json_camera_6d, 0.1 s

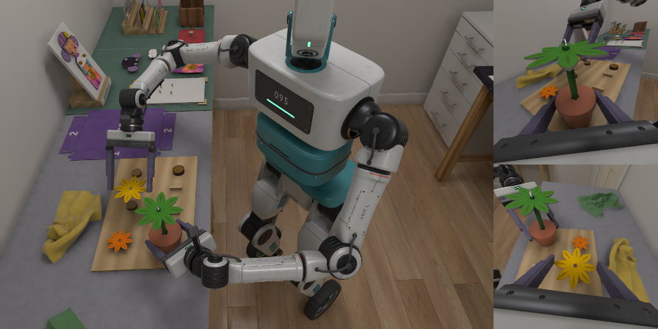R -346 67 1112, -5 100 8, -100 -5 4, 105. L -230 196 1057, -61 -19 77, 74 -49 46, 91. Base. Camera 966, 0 -69 -72
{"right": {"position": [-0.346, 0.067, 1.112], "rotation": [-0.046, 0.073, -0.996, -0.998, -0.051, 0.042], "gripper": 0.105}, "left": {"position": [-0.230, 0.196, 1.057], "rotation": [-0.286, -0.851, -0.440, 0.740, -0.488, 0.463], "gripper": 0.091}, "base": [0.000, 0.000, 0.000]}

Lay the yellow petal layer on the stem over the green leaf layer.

{"right": {"position": [-0.330, 0.050, 1.068], "rotation": [-0.090, 0.073, -0.993, -0.993, -0.083, 0.084], "gripper": 0.102}, "left": {"position": [-0.230, 0.196, 1.057], "rotation": [-0.286, -0.851, -0.441, 0.740, -0.488, 0.463], "gripper": 0.085}, "base": [0.000, 0.000, 0.000]}
